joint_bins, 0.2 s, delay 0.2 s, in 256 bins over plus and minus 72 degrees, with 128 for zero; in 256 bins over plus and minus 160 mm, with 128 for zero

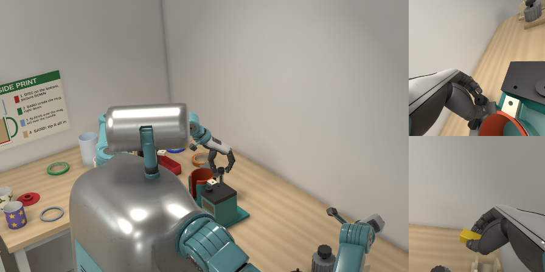R joints 25 61 -9 115 61 -52 55, 537 -301 242, 29 59 -75, 95 -25 17, 19, tips 16 29 124, 21 62 125, 4 63 126. L joints 88 68 -87 102 84 -49 3, 524 316 163, -1 1 -100, -85 52 1, 31, tips 15 -24 125, 24 -70 126, 7 -70 126. Torso joints 325. Base. Camera -453 -963 1172, 51 72 -47, 80 -60 -5

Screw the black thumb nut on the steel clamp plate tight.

128 128 128 128 128 128 128 10 128 128 128 128 128 128 128 128 128 126 121 130 134 107 101 178 83 128 128 128 128 128 128 128 128 128 128 128 128 128
